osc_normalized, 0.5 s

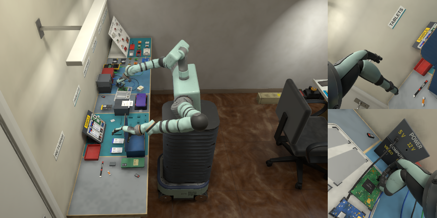R 537 -433 5, 1 1 -100, 100 -4 1, 0, tips 14 35 87, 16 44 88, 6 37 56. L 421 397 275, 56 5 -82, -82 17 -55, 81, tips 13 10 103, 18 -89 104, 3 -89 105. Base. Camera 186 1482 1450, -1 -75 -66, -100 1 0

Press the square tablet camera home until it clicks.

[0.010, -0.011, 0.159, 0.000, 0.000, 0.000, 1.00, -0.013, -0.086, 0.052, -0.018, 0.079, 0.044, 0.000, 0.000, 0.043, 0.009, -0.010, 0.001, 0.000, 0.000, 0.000, -1.00, 0.000, 0.000, 0.000, 0.000, 0.000, 0.000, 0.000, 0.000, 0.000, 0.000, 0.000, 0.000]
